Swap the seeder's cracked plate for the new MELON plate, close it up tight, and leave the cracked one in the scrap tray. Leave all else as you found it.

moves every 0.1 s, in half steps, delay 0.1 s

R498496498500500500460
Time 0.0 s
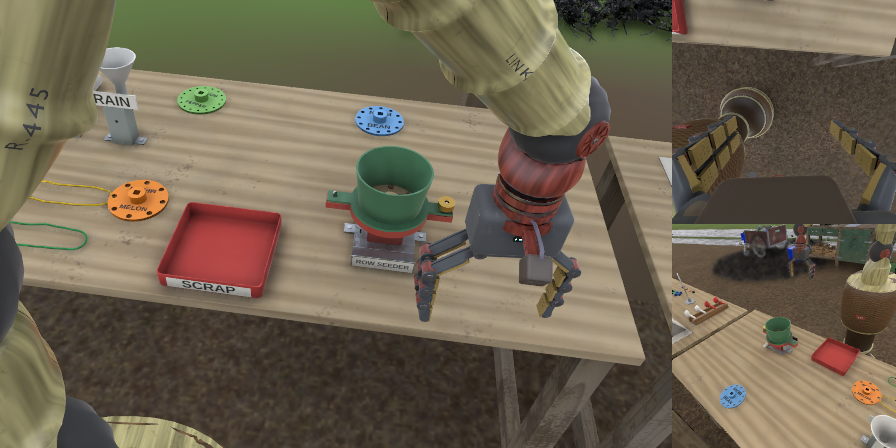C545 R552641356500600500600500498132e482510310

R498496498500526500460
R498496498500566500460
R498498498500592500500
R497498496500598498460
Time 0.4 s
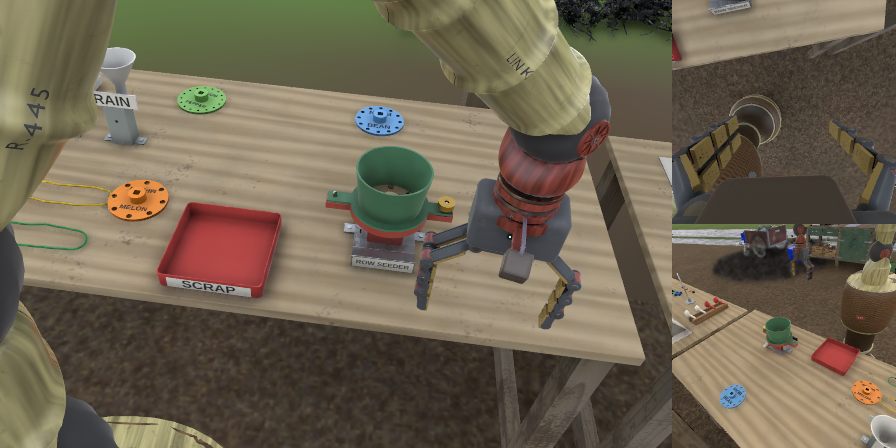C545 R552641356500600500594500467127e482510310

R497498496500600498460
R498496498500600500460
R500498512500580500460
R505500532500550502460
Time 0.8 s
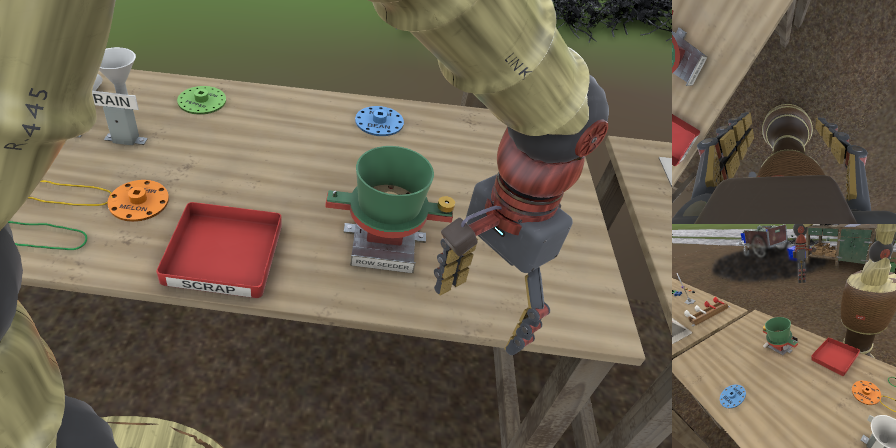C545 R552641356500600500548500412093e482510310

R508502553500534502460
R512504569499534504463
R511506575499536504500
R513506575501536504500
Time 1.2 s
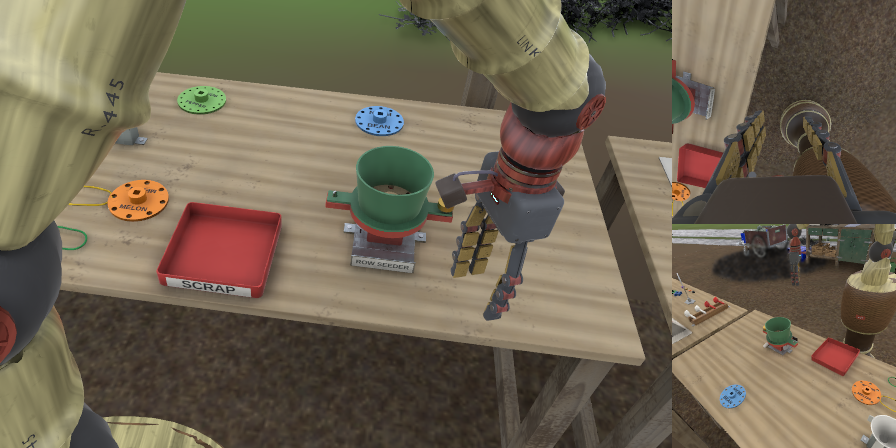C545 R555642369497600499521499402056e487513316

R513504573503536504500
R511504571503536504500
R511504573503536504500
R511506575503538504500
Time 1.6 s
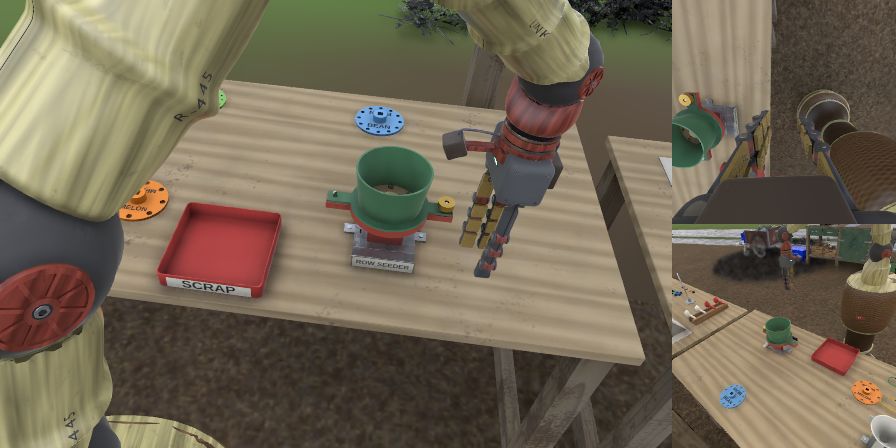C545 R558644385494600500494499400042e494519326

R513506575503538504500
R513506573503536504500
R513504575503536504500
R511504573503538504500
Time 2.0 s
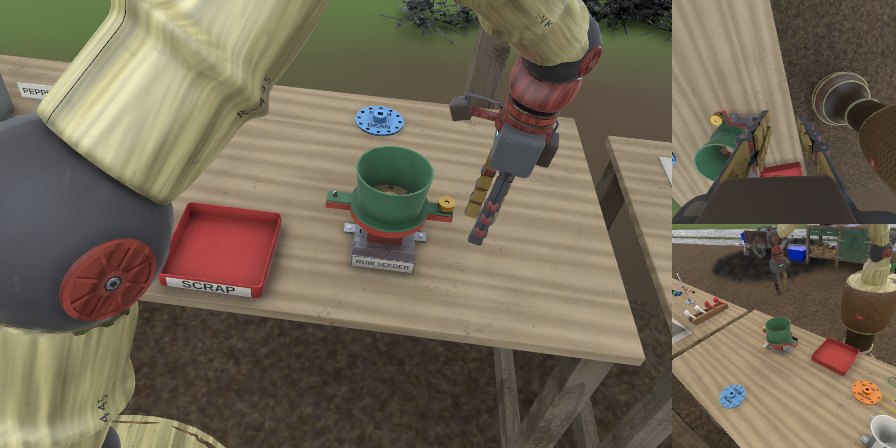C545 R561646402491600502467499406042e500525336

R511506573505538503500
R513504575505536503500
R513504575505536503500
R513506575505538503500
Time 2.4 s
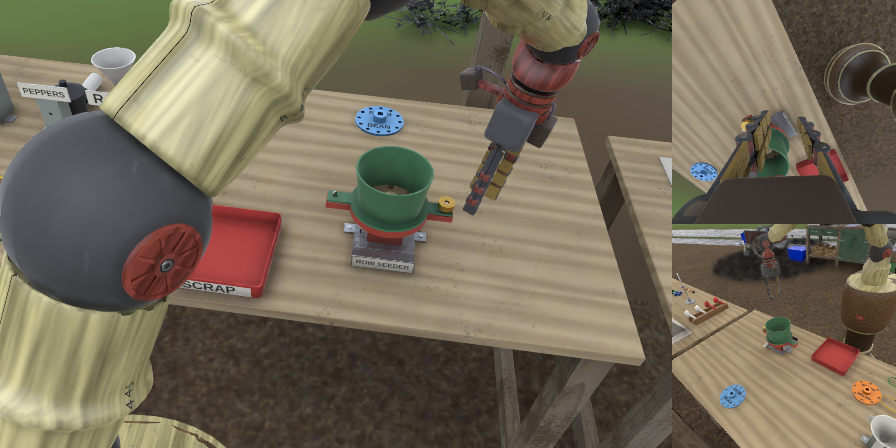C545 R564648419489599507442499418042e505533345

R511504575506538501500
R511504575506536501500
R513506573506536501500
R513512571506538501500
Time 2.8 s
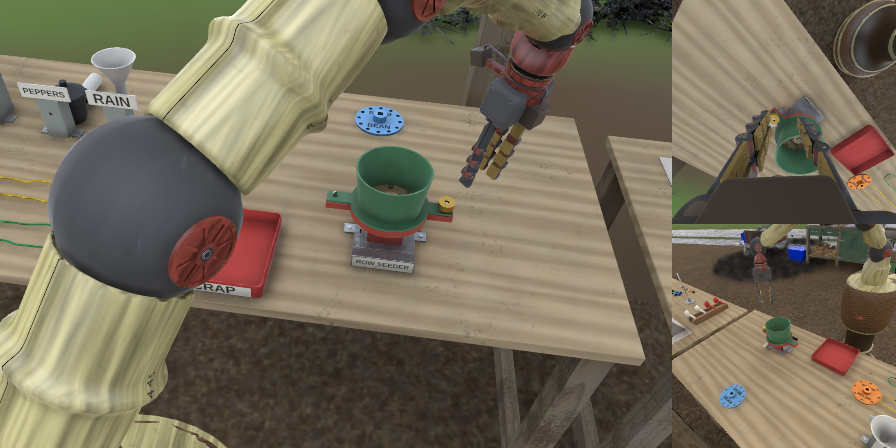C545 R567649435489599512422499437042e509541353

R511526561506536501500
R507542547506534501500
R504544528504528501500
R502534512504522499500
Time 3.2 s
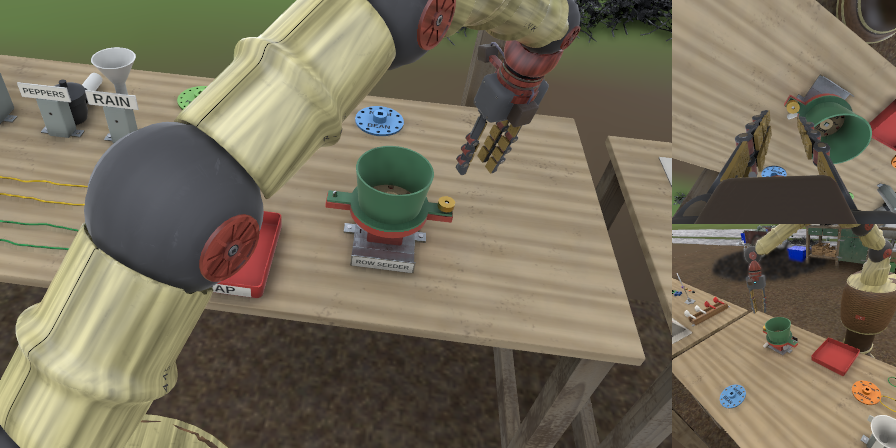C545 R570657448491598517408499460042e512550360

R498516500504512499500
R495504497
hold
hold
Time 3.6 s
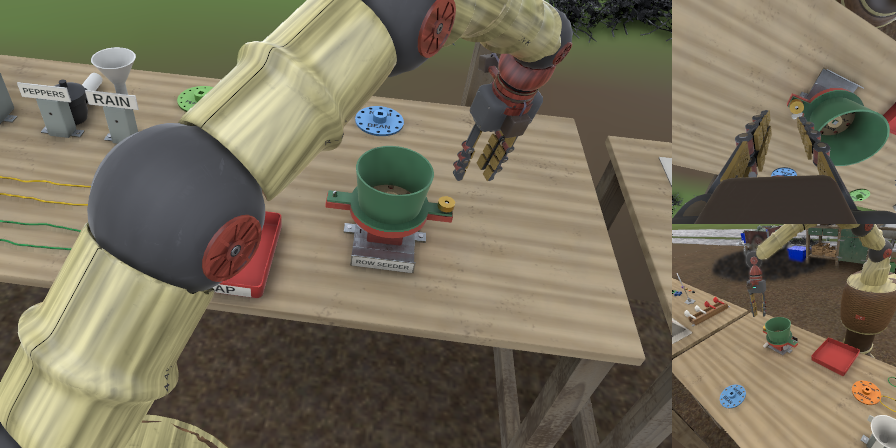C545 R570661449492598520406499467042e512553361

hold
hold
hold
R495492495
hold
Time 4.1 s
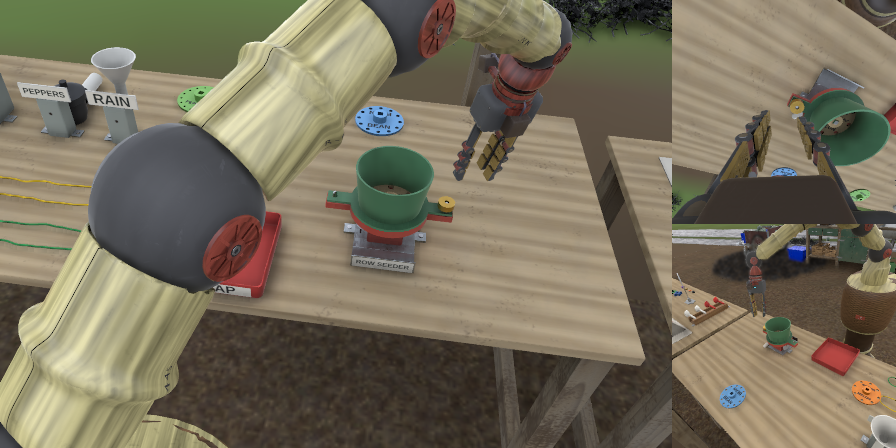C545 R570661449493598520406499467042e512553361

hold
hold
hold
R491510497
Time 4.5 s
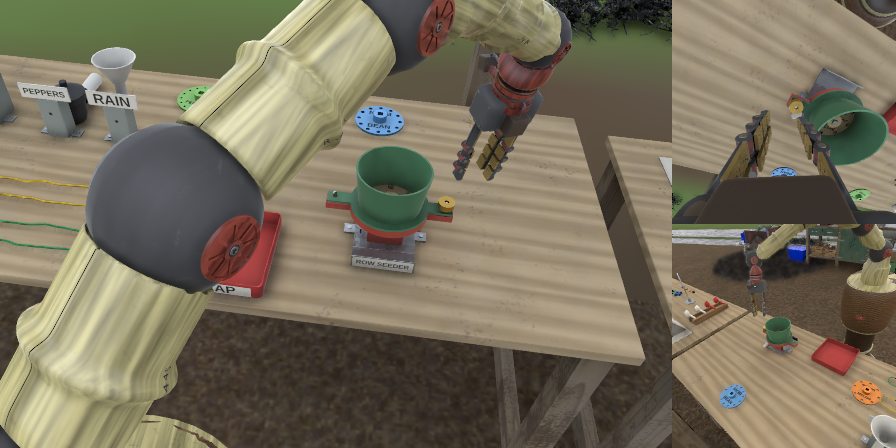C545 R570660449493598520406499467042e512552361

R484528498
R473552498500500498500
R468562501
R472558500
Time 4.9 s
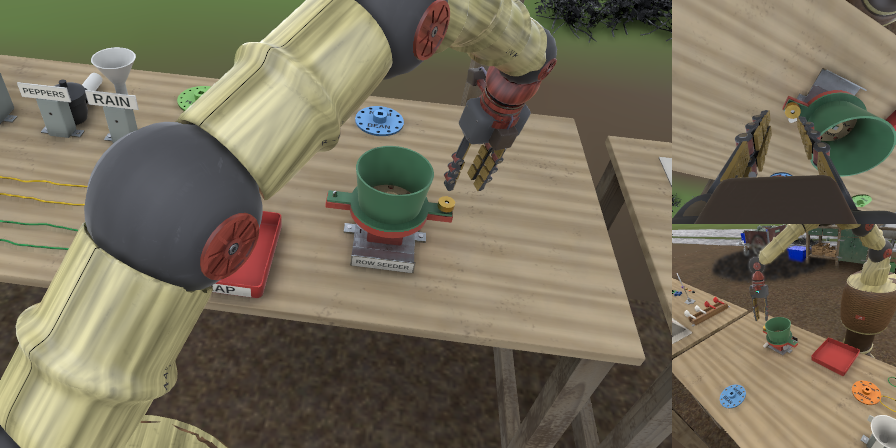C545 R566669449493598519406500467042e511554362

R480544499
R485530496
R490520498
R493512497
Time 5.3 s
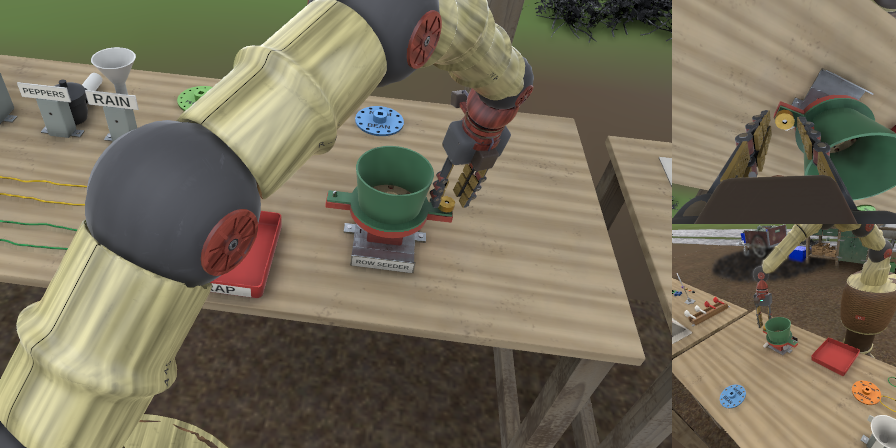C545 R562678449493598519406500467042e511557364

R496506499500502500460
R498502498500502500460
R498498498500500500460
hold
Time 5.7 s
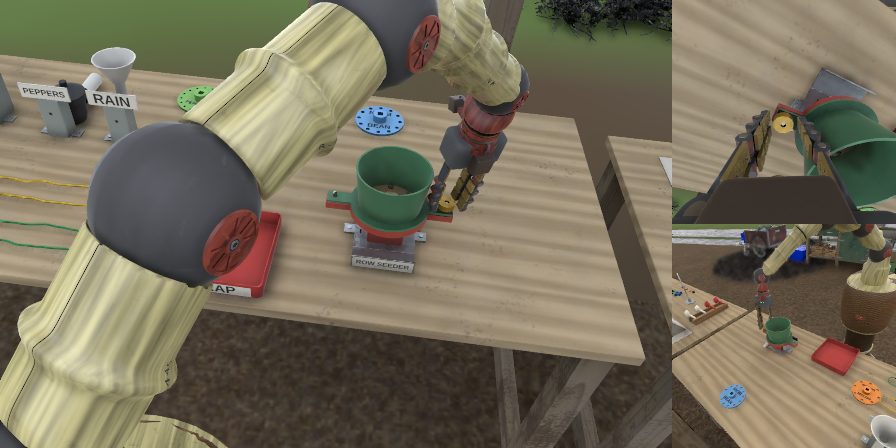C545 R562681450493598519405500468042e511558365

R499496496500500500460
hold
hold
hold
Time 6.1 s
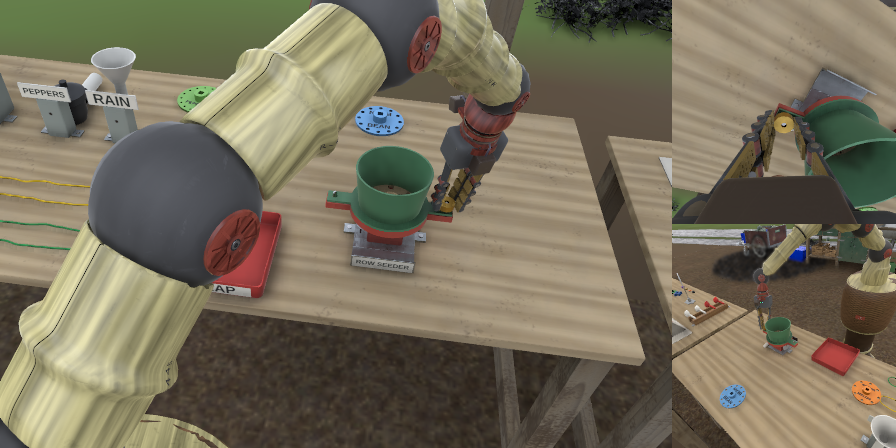C545 R562681450493598519405500468030e511559365

hold
hold
R497496496500458500500
R498496498500416500500
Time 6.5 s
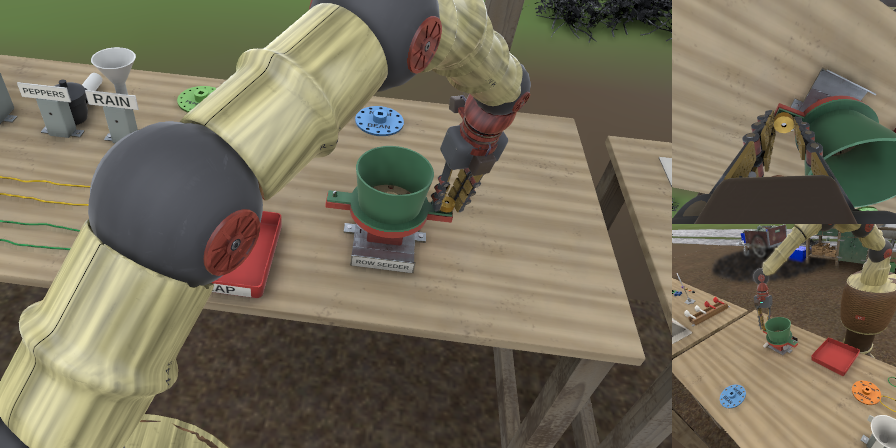C545 R562681450492598519406500465029e511559365

R498496498500398500500
R498496498502398500500
R498496498502398500500
R498496498502396500500
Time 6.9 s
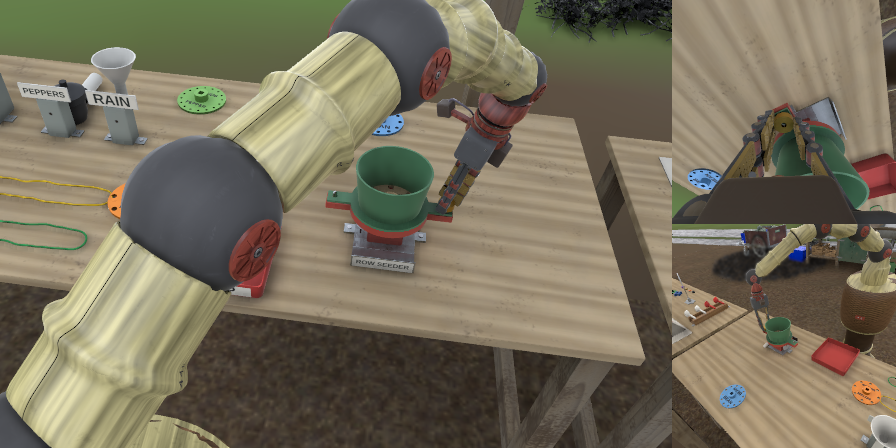C545 R562681450481598509454499411029e515567368

R498496498502396500500
R498496498502398500500
R498496498502398502500
R498496498502406502510
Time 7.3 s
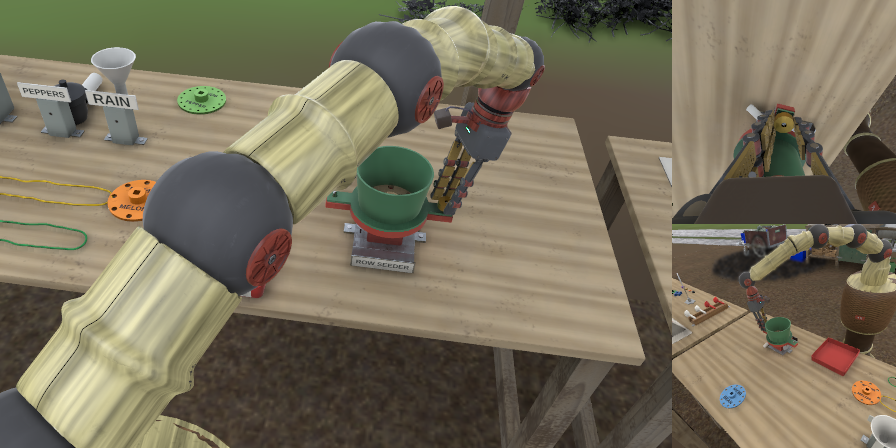C545 R562680450480598494528499404029e516577374

R498498498502442500507
R497498496502482500500
R497498496502502502500
R499496496500512500500
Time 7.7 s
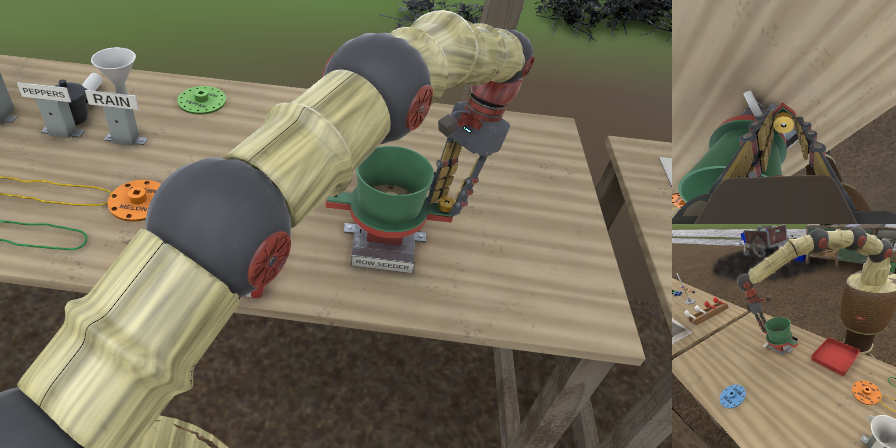C545 R562681450483598488559500419036e515581377

R498496498500548500500
R497496496502584500500
R499494494502602500500
R497494492500606500500
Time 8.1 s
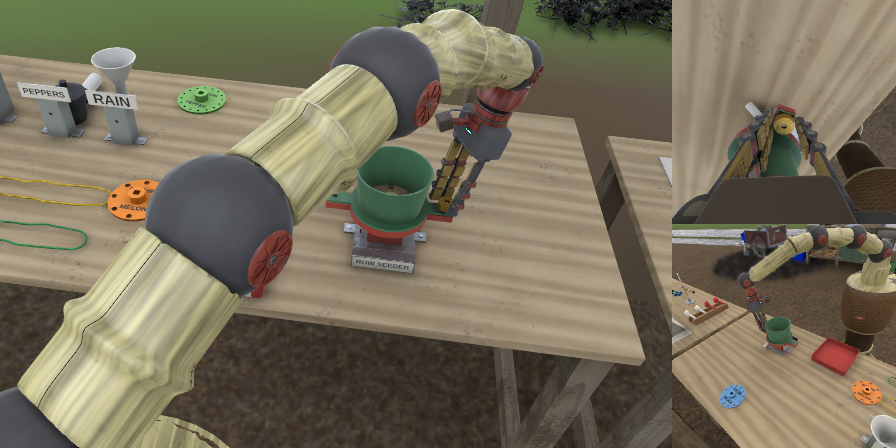C545 R563681450480598496521500402036e516578375

R497494494500606500500
R495496497500604498500
R495496497500604498500
R495496497502606500490
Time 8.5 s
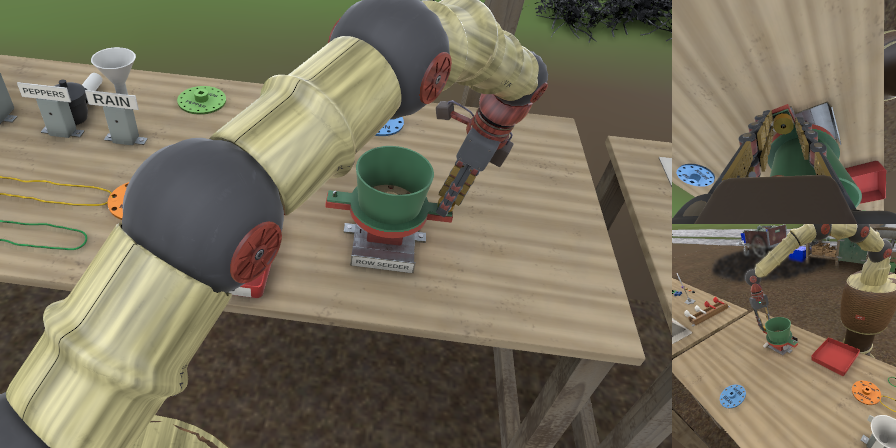C545 R562681450483598511446500416036e515568369

R497494496502606500500
R495494497500590500500
R496494499500518500500
R500496500500438500500
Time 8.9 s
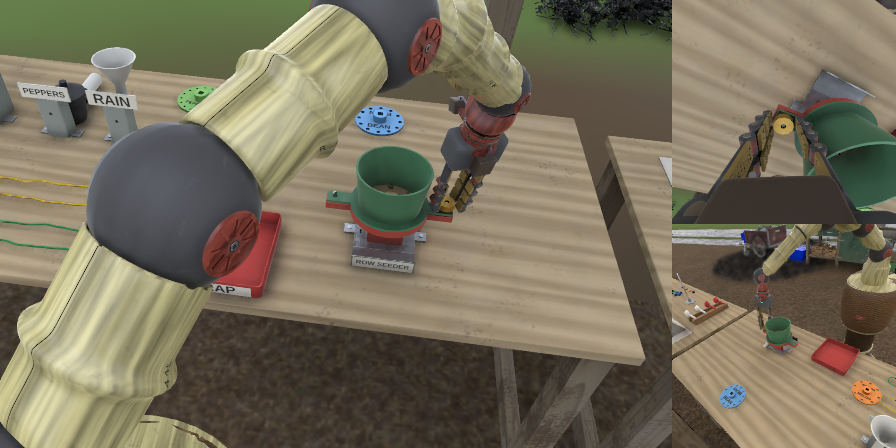C545 R562681449493598520405500468034e511559365

R500496500500398500500
R498498500500392500500
R496498501500390500500
R496498501500390500500
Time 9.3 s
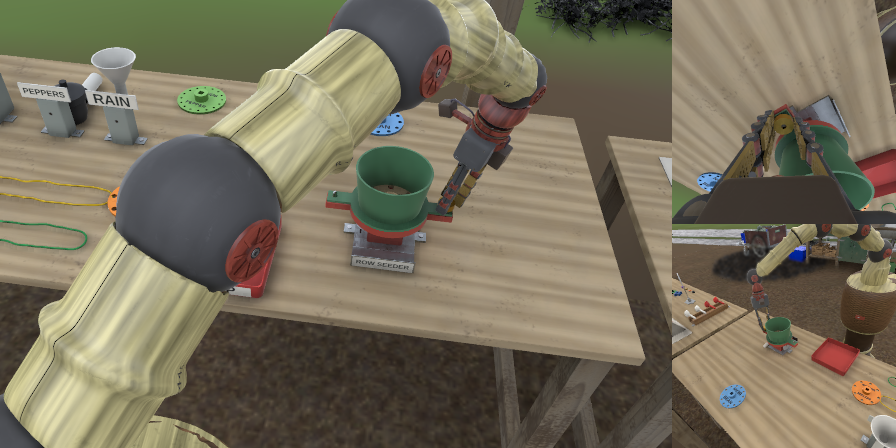C545 R563680449483598510448500415030e515566368

R494498501502390502500
R494498499502390502500
R492498499502390502500
R491498497500398502510
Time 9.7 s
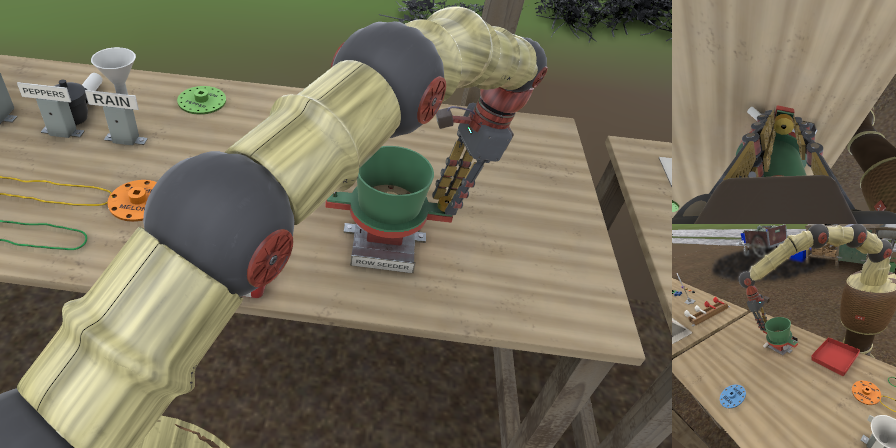C545 R563680450480598495525500403030e516577373

R491498497500438502506
R493498495500488502500
R495498493500542500500
R499494494502584500500
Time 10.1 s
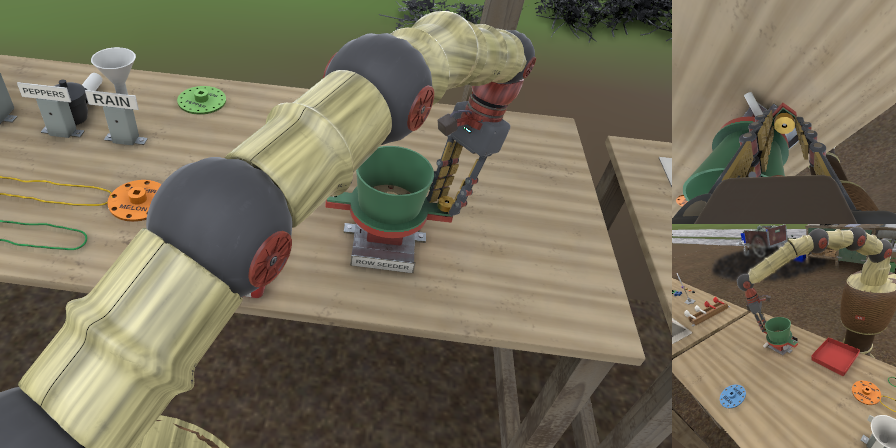C545 R562681450483598489553500415036e515581377

R499494494502602500500
R499496494500606500500
R497496494500606500500
R497496496502604500500
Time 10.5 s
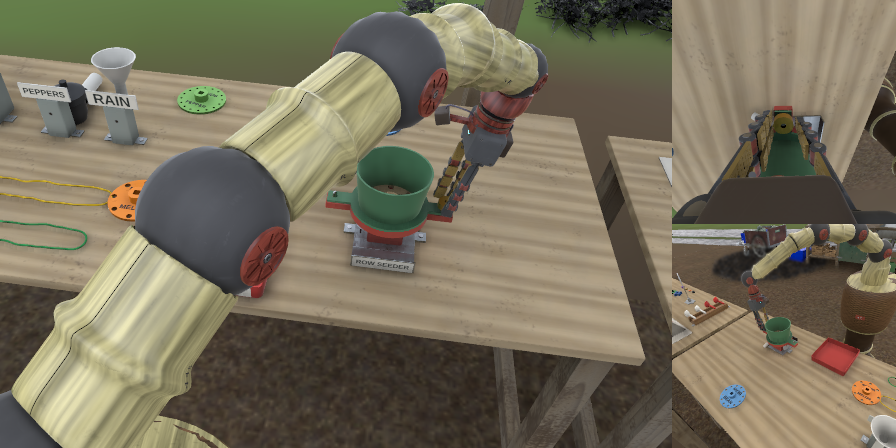C545 R563681450480598504481500402036e516573372

R495494497502604500500
R495494497500606500490
R495494497500606500500
R495494497500590500500
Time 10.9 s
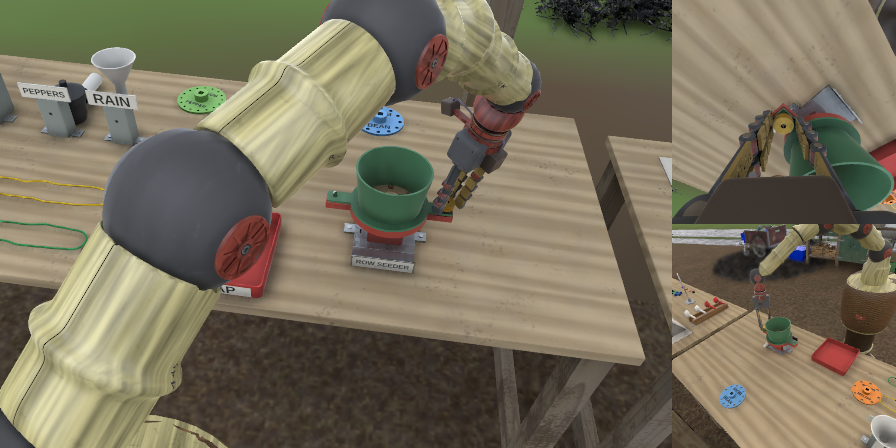C545 R562681449488598517417500444036e513563366

R497496496500516500500
R500496500500438498500
R502500500500400500500
R498498500500392502500
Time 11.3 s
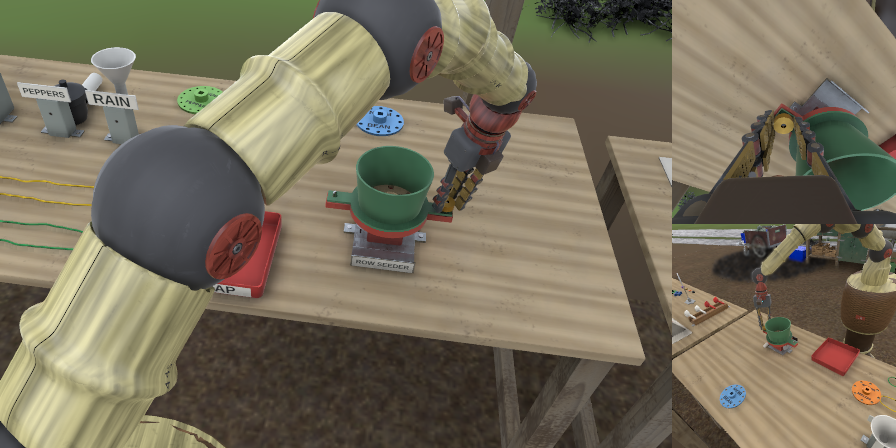C545 R562680449488598516420500440030e512561366

R498498500500392500500
R496498501500392500500
R496498501502392500500
R494500501502392502500
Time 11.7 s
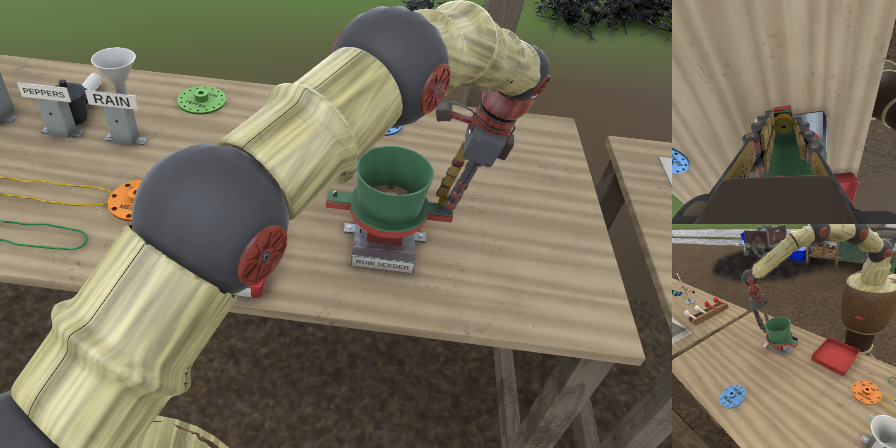C545 R563680450480598504476499403030e516572371

R494498499502390502500
R494498499500398500510
R493498497500440500506
hold
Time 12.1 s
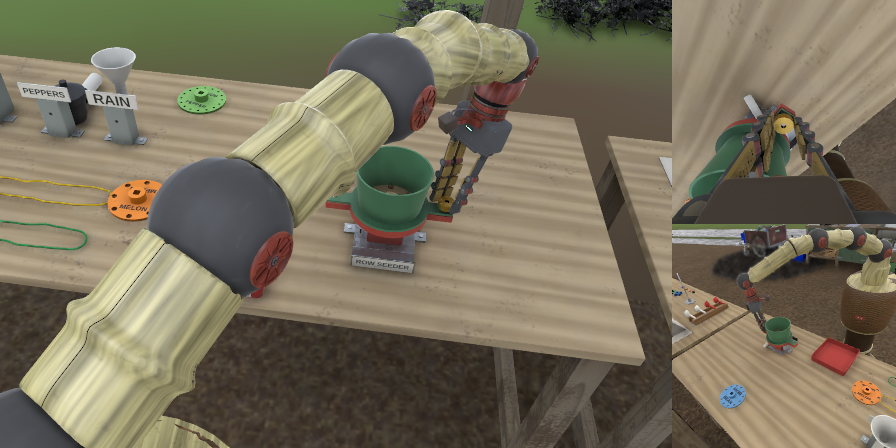C545 R563680450484598488556499417030e515581376

R495500495502500502500
hold
hold
hold
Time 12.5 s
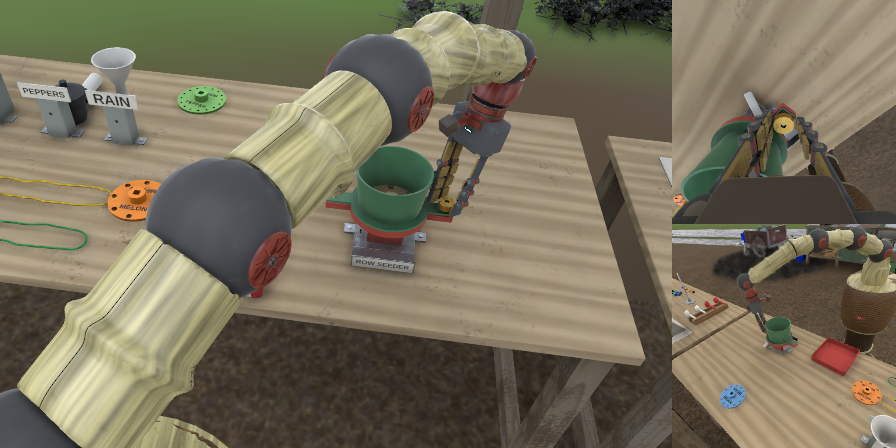C545 R562681450483598488558500418036e515581377

hold
hold
R497494496500544500500
R497494494500588500500
R499494492500604500500
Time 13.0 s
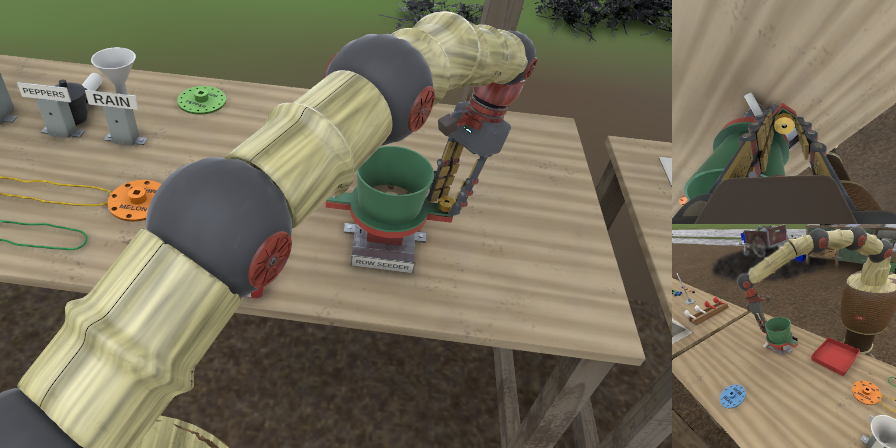C545 R562681451482598490548500412036e515581376

R497494494500604500500
R497496494500606500500
R495496497500606498500
R495494497500606498500
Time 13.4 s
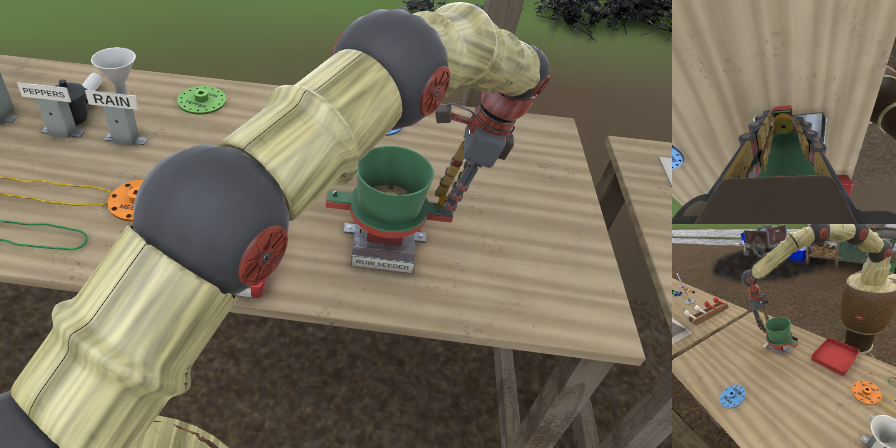C545 R563681450480598506472500404036e516571370

R495494497502604500490
R497496494502604500500
R497496496500590500500
R496494499500518500500
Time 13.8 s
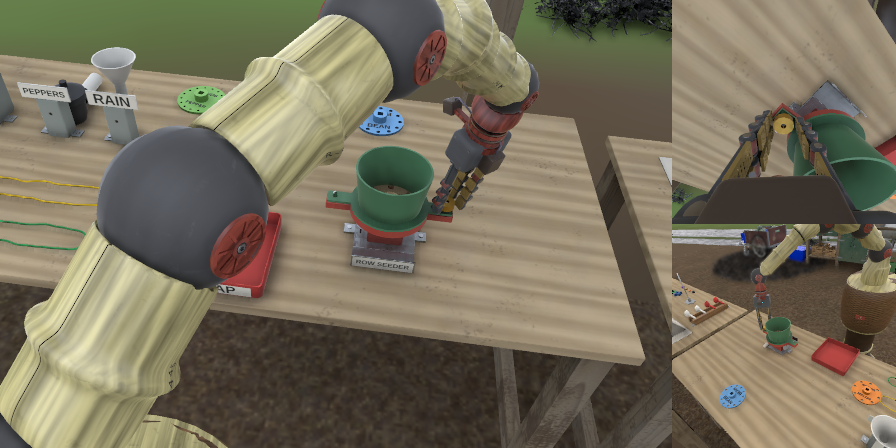C545 R562681449490598518413500451036e512560365

R498496500500440498500
R502498500500400500500
R500498498500392502500
R500498500500390500500
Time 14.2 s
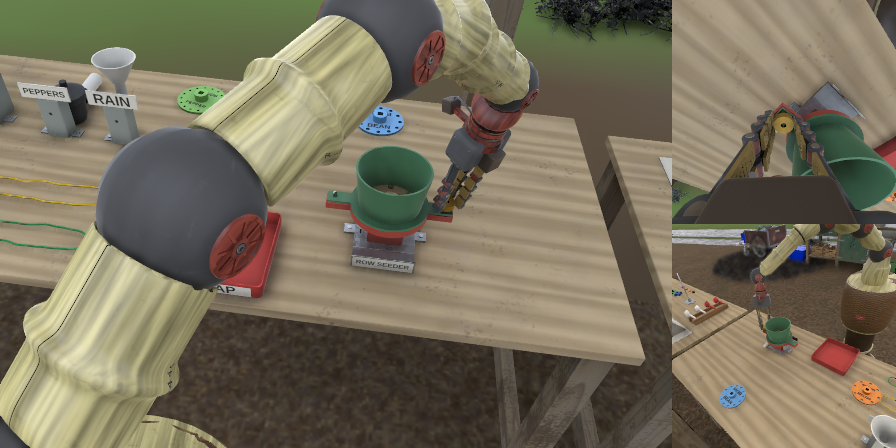C545 R562680449486598515426500433030e514563366

R498500500500390500500
R496500501502392500500
R496500499502392500500
R496500499502390500500
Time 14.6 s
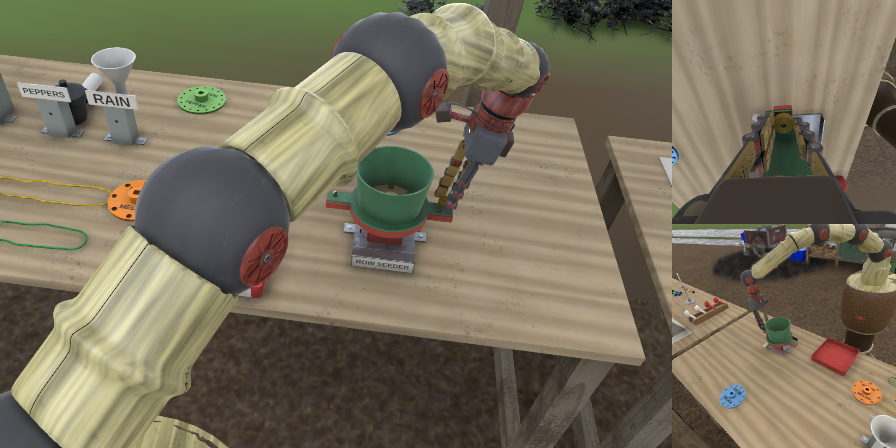C545 R563680450479598500496499400030e516575372

R496498499502398502510
R496498499500438502506
R495498497500490500500
R497498496502544500500
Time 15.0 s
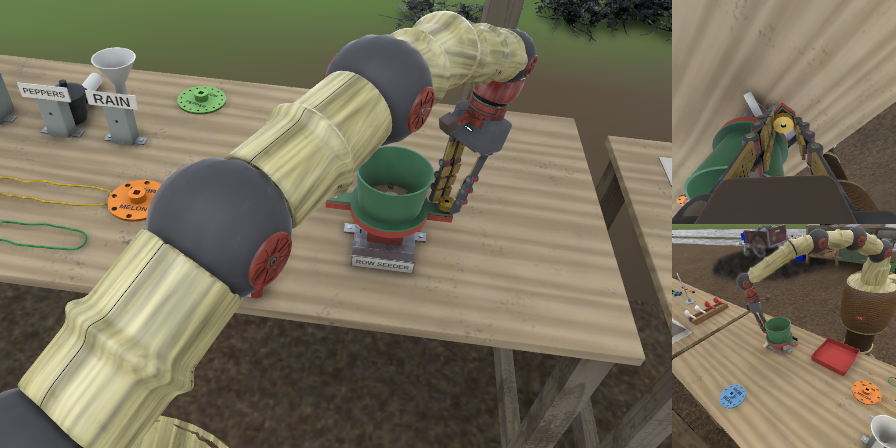C545 R563680450483598488558500418030e515582377

R499496494502584500500
R499494494502602500500
R497494494502604500500
R497494494500606500500
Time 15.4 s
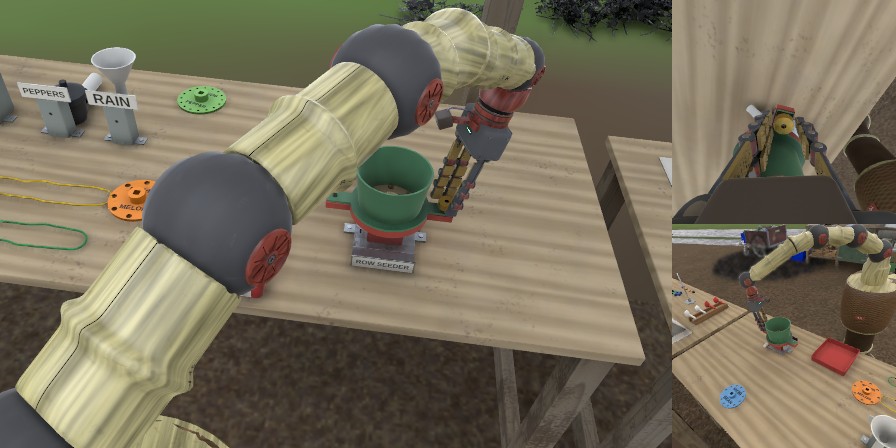C545 R563681450480598498511500401036e516576373

R497496494500606500500
R495496497500604500500
R495496497502604500490
R495494497500606498500
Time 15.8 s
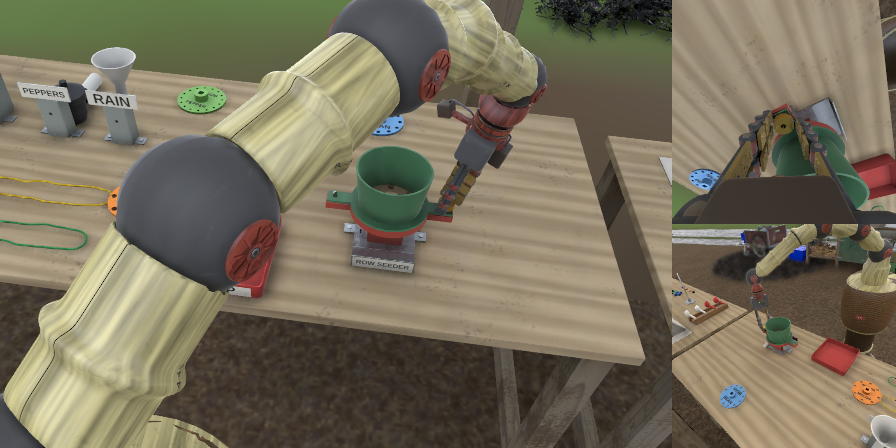C545 R562681450484598513438500422036e514566367

R495494497500592498500
R498494498500518500500
R500496498500438500500
R500498500500400502500
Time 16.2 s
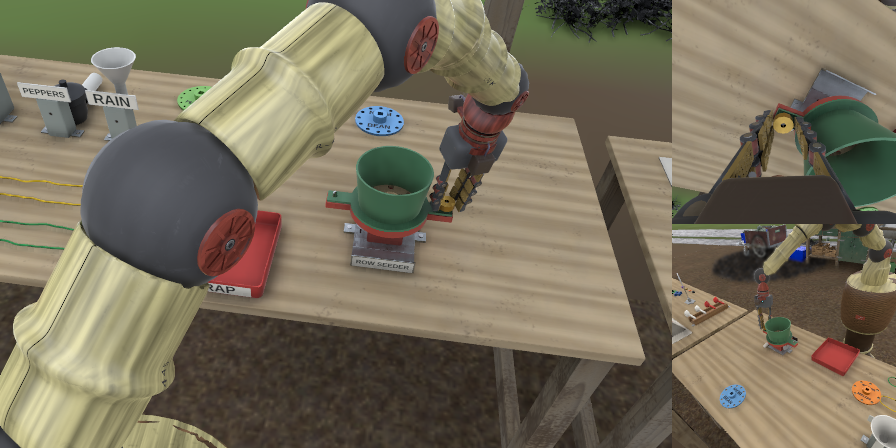C545 R562680449493598519407501464032e511559365

R498498500500392502500
R498498500500390500500
R498498500502390500500
R496498499502390500500
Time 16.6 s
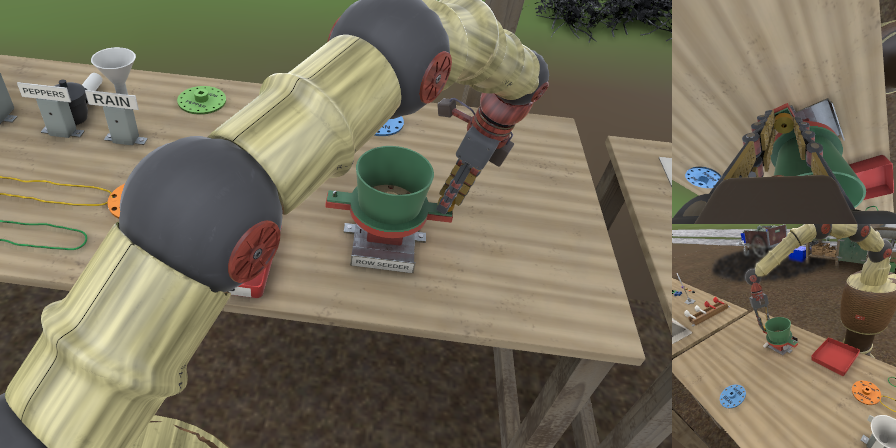C545 R563680450482598510448499414029e515569369

R496498499502390500500
R496498499502390500500
R496498499502398502510
R495498497500440502506
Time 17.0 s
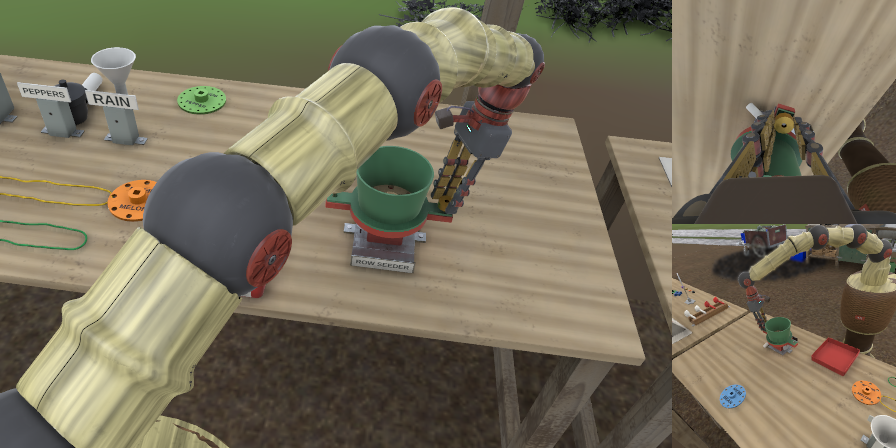C545 R563680450481598492535500406029e516579375

R495498497500490500500
R497498494502544500500
R499496494502582500500
R499494492502602500500
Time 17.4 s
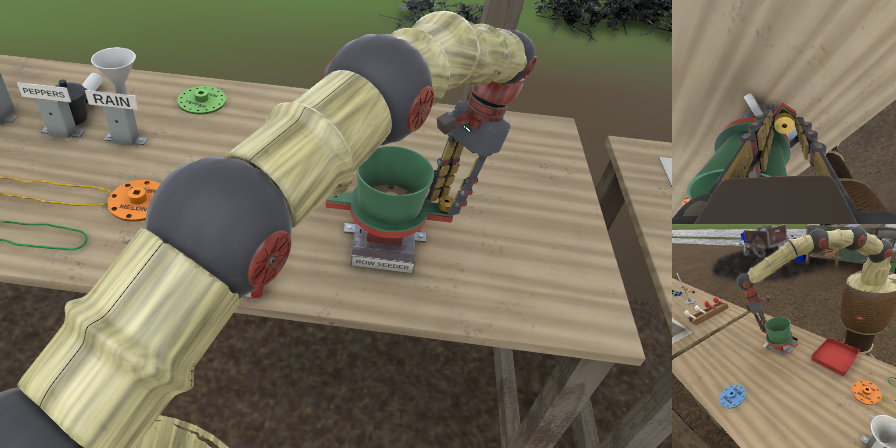C545 R562681451482598490546500411035e515580376

R497494494502606500500
R497494496500606500500
R497496496500604500500
R495496497500604500500
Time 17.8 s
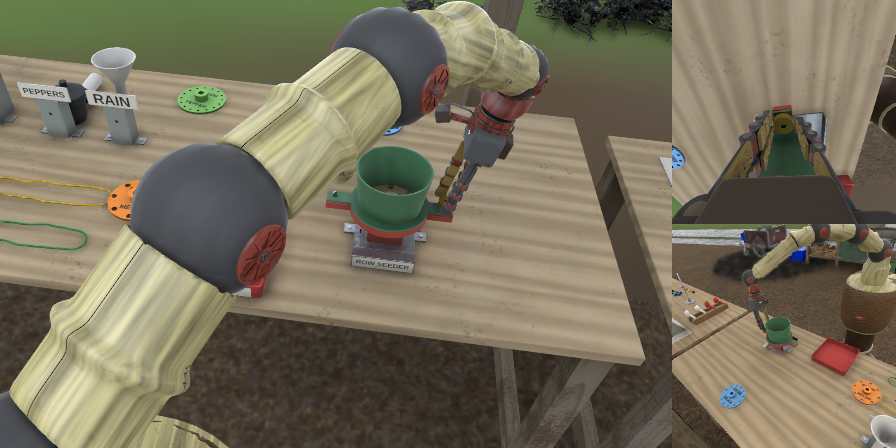C545 R563680450480598506472500404036e516571370

R495494497502606500491
R495494497500606498500
R495494497500598498500
R496496499500560500500
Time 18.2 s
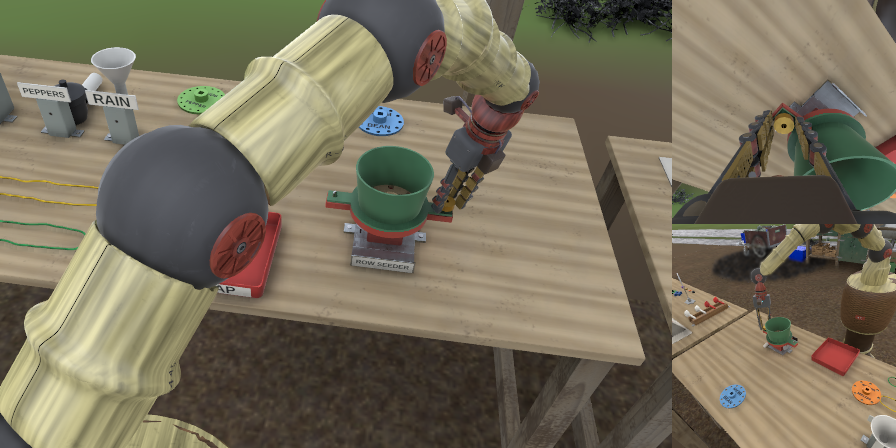C545 R562680449490598518412500452035e512560365

R498496498500522500500
hold
R500496498500500500495
hold
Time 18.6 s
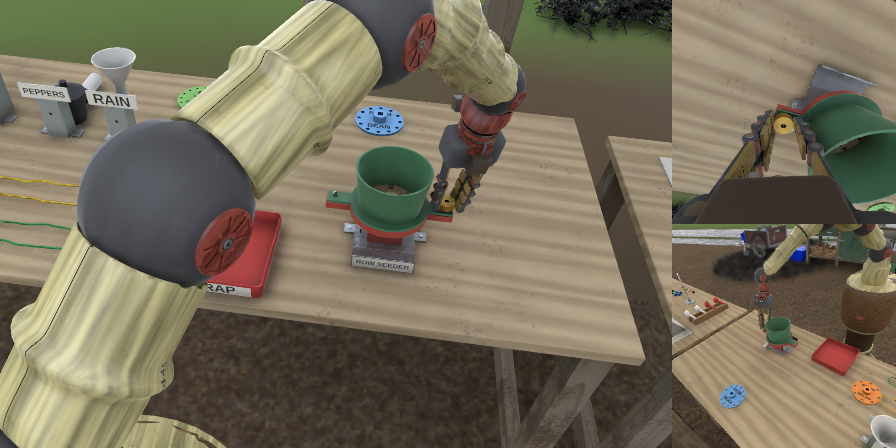C545 R562680449495598520403500478030e510558365

hold
R500496500502456500500
R500496500500410500500
R500496500500392500500
R500498500502392500500
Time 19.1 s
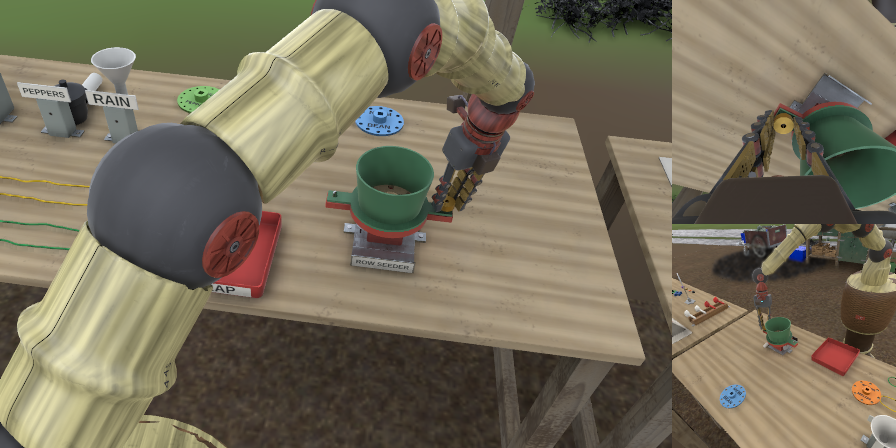C545 R562680449489598517414500449030e512561366

R498498500502392500500
R498498500502392500500
R496498501502392500500
R496498501502392500500
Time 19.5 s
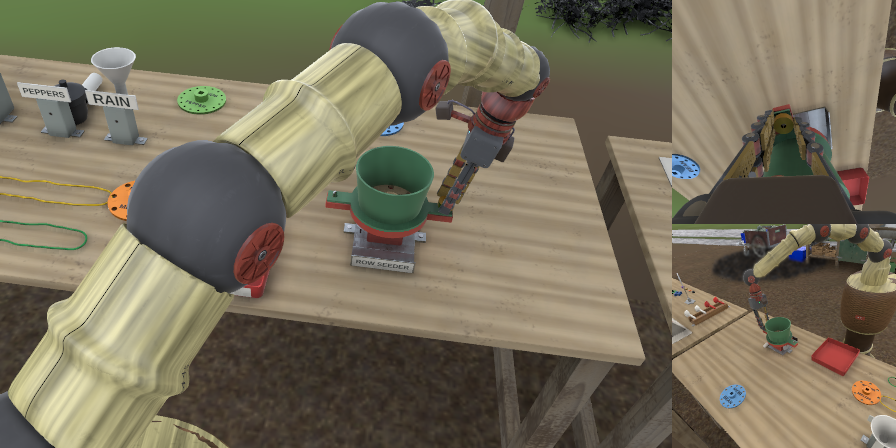C545 R563680450481598506467499406030e516572370

R494498501502390502500
R494498499502398502510
R496498499500440502506
R495498497500490500500
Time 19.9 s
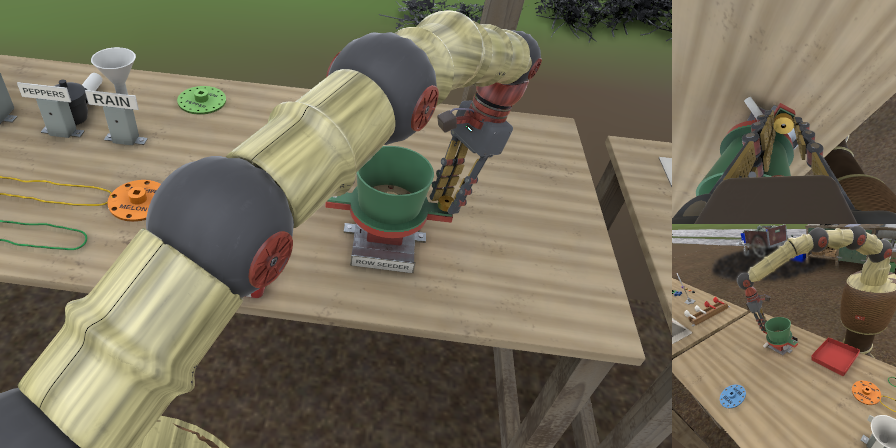C545 R563680450482598489551500414030e515581376

R495498495502544500500
R497498494502584500500
R499496494502602500500
R497494494502606500500
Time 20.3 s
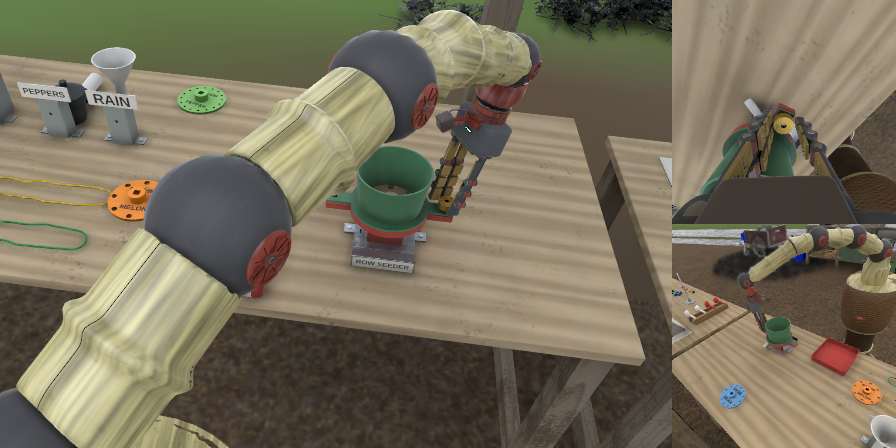C545 R563681450480598494530500405036e516579374

R497494494500606500500
R497494496500604500500
R495496497500604500500
R495494497500606500490
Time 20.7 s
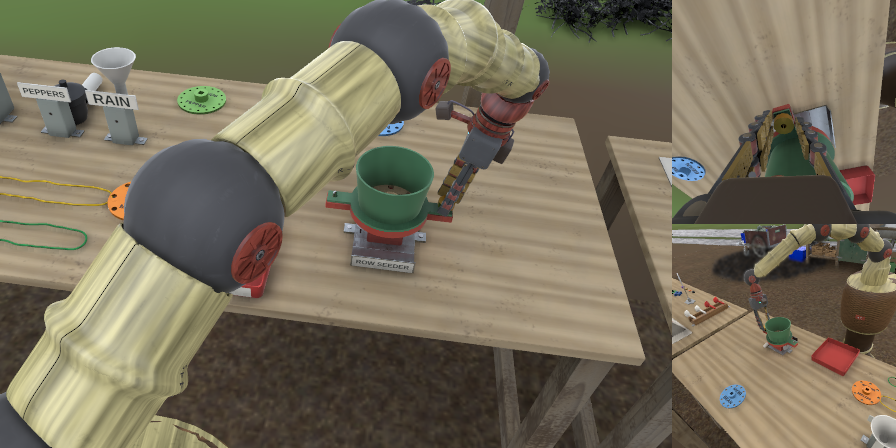C545 R563680450482598509454500411036e515568369

R495494497500606498500
R495494497502590498500
R495496497502516500500
R500496498500438500500
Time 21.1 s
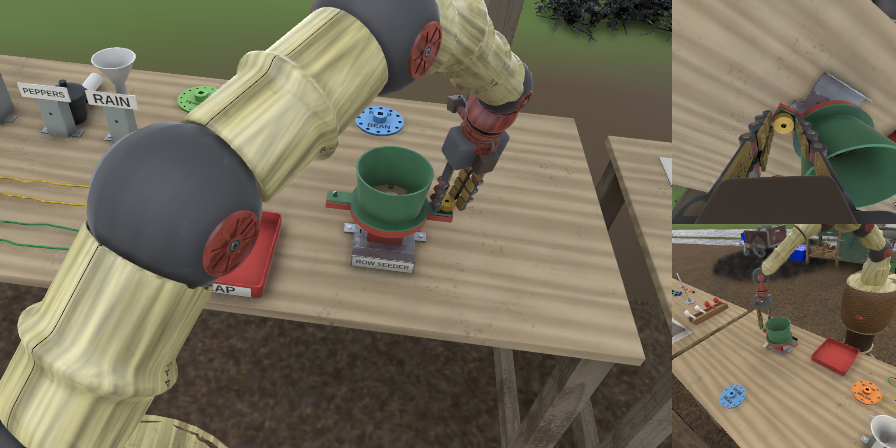C545 R562680449493598520406500466036e511559365

R504496501498400500500
R500498500498394500500
R498498500500392500500
R498498500502392500500
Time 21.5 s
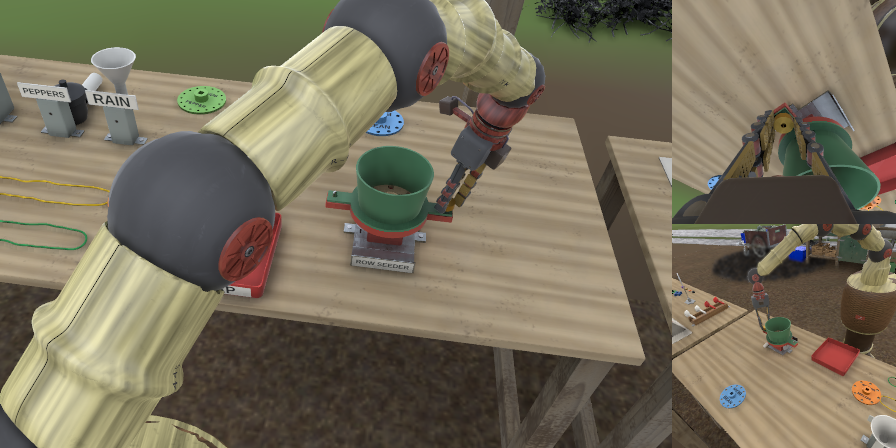C545 R562680449483598512441499419030e515566368

R496500501502392500500
R496500501502392500500
R496500501502392502500
R496500499502400502510
